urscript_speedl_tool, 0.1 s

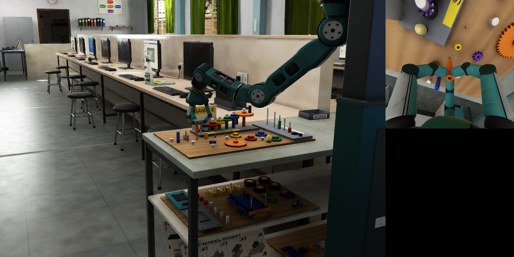R 18 390 1664, 0 100 0, 35 0 -94, 10, tips 0 -13 135, 11 6 135, -12 7 135. Base. Camera 1241, 0 24 97, 100 0 0

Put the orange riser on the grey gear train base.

speedl(in_tool([0.159, -0.039, -0.060, 0.02, -0.01, 0.26]), a=5)
rq_move(255)
set_thumb([0.000, 0.000, 0.000])
set_index([0.000, 0.000, 0.000])
set_middle([0.000, 0.000, 0.000])
set_base([0.000, 0.000, 0.00])
